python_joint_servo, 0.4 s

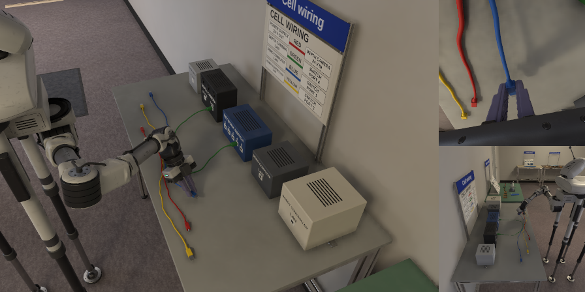R joints 87 103 -98 135 65 -85 113, 613 -222 38, 24 -44 -87, 88 48 0, 14. Torso joints 616. Base. Camera 376 -1055 999, 29 70 -66, 92 -38 0
arm.servo_j([1.521, 1.804, -1.719, 2.349, 1.137, -1.486, 1.965])
arm.gripper.move(0.014)
torso.move(0.616)
base.move(0.000, 0.000, 0.000)

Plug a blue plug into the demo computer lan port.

arm.servo_j([1.560, 1.848, -1.633, 2.286, 1.198, -1.347, 1.643])
arm.gripper.move(0.000)
